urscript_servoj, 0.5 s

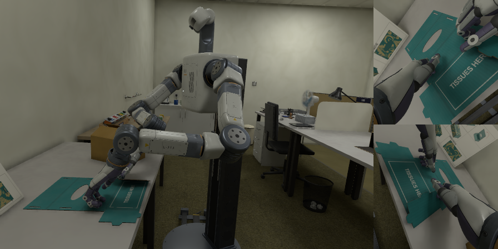R joints 52 -8 -90 83 15 -84 81, 446 197 19, 0 0 -100, 98 19 0, 0, tips 64 96 80, 23 80 105, 5 86 113, -13 78 106, -31 68 91. L joints 22 44 -20 88 56 -75 -24, 532 356 10, -20 15 -97, -79 57 25, 0, tips 64 -96 79, 23 -80 105, 5 -83 111, -13 -79 106, -32 -68 91. Torso joints 728. Base. Camera 612 1052 394, -41 -89 -18, -91 41 5
servoj([0.9080, -0.1414, -1.5683, 1.4401, 0.2683, -1.4668, 1.4158]) # right
rq_move(255) # right
set_thumb([0.064, 0.096, 0.080]) # right
set_index([0.023, 0.080, 0.105]) # right
set_middle([0.005, 0.086, 0.113]) # right
set_ring([-0.013, 0.078, 0.106]) # right
set_little([-0.031, 0.068, 0.091]) # right
servoj([0.3903, 0.7637, -0.3559, 1.5299, 0.9758, -1.3105, -0.4135]) # left
rq_move(255) # left
set_thumb([0.064, -0.096, 0.079]) # left
set_index([0.023, -0.080, 0.105]) # left
set_middle([0.005, -0.083, 0.111]) # left
set_ring([-0.013, -0.079, 0.106]) # left
set_little([-0.032, -0.068, 0.091]) # left
set_torso([0.728])
set_base([0.000, 0.000, 0.0000])

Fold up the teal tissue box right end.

servoj([0.9431, -0.1369, -1.5294, 1.6322, 0.3019, -1.8605, 1.6933]) # right
set_middle([0.004, 0.085, 0.111]) # right
servoj([0.3961, 0.7574, -0.3653, 1.5130, 0.9735, -1.3169, -0.4184]) # left
set_middle([0.005, -0.090, 0.113]) # left
set_little([-0.031, -0.069, 0.091]) # left
set_base([0.000, 0.000, -0.0006])
